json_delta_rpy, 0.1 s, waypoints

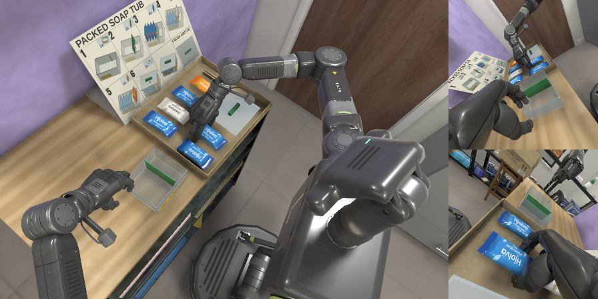R 416 -269 862, 1 3 -100, 25 97 3, 50, tips 15 14 124, 24 79 125, 7 79 125, -10 40 66, -21 39 59. L 487 78 976, -3 -16 -99, 4 99 -16, 31, tips 15 -24 124, 24 -70 126, 6 -70 126, -10 -41 66, -22 -39 59. Base. Camera 232 237 1733, 9 -47 -88, -90 -42 13

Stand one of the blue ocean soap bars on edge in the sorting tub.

{"right": {"position": {"x": -0.1, "y": -0.7, "z": -0.9}, "rotation": {"roll": 0.1, "pitch": 0.4, "yaw": 0.0}, "grip": 0.34, "thumb": {"thumb_x": 1.1, "thumb_y": 18.4, "thumb_z": -2.0}, "index": {"index_x": -1.0, "index_y": -6.9, "index_z": 0.0}, "middle": {"middle_x": -1.1, "middle_y": -6.5, "middle_z": -0.9}, "ring": {"ring_x": 0.0, "ring_y": 0.0, "ring_z": -3.0}, "little": {"little_x": 1.0, "little_y": 0.0, "little_z": -3.0}}, "left": {"position": {"x": -7.2, "y": -19.9, "z": 5.0}, "rotation": {"roll": -8.1, "pitch": 0.5, "yaw": -1.3}, "thumb": {"thumb_x": 0.1, "thumb_y": 0.5, "thumb_z": -0.3}, "index": {"index_x": 0.4, "index_y": 0.6, "index_z": 0.1}, "middle": {"middle_x": 0.9, "middle_y": 0.0, "middle_z": 0.0}, "little": {"little_x": 0.2, "little_y": 0.1, "little_z": -0.1}}, "base": {"forward": -0.2, "left": 0.3, "turn_left": 0.0}}
